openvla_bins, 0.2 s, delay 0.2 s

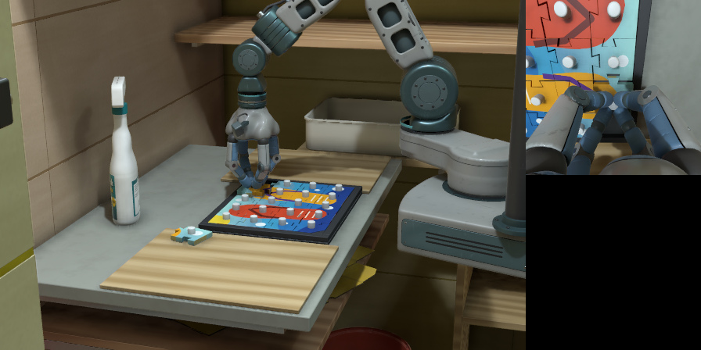R -20 9 1855, 1 95 30, -47 -26 84, 9, tips 0 -13 157, 14 0 157, 0 14 157, -14 0 157. Base. Camera 614, -2 -95 -30

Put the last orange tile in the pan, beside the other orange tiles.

128 131 129 128 128 128 0 128 128 128 128 128 128 128 128 128 128 128 128 128 128 128
